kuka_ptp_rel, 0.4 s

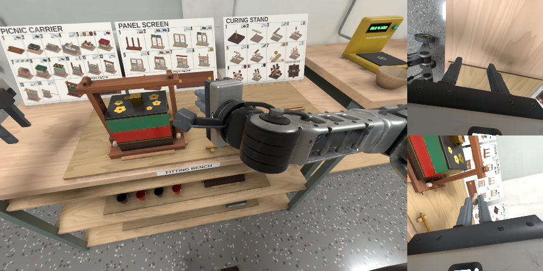R joints 66 40 -78 143 2 -88 -8, 438 -64 231, 93 25 -27, 28 -1 96, 13. L joints 88 56 -83 69 -93 94 -77, 518 411 134, 0 0 -100, 100 0 0, 52. Torso joints 372. Base. Head -10 46. Camera 119 -14 446, 68 -12 -72, -17 -98 0

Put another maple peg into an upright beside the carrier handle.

R: PTP_REL {A1 -1.90, A2 -13.26, A3 -9.31, A4 -9.15, A5 -23.04, A6 -4.53, A7 -0.01}
R: GRIP(0.0)
L: PTP_REL {A1 0.03, A2 -0.02, A3 -0.01, A4 0.08, A5 -0.02, A6 0.04, A7 0.10}
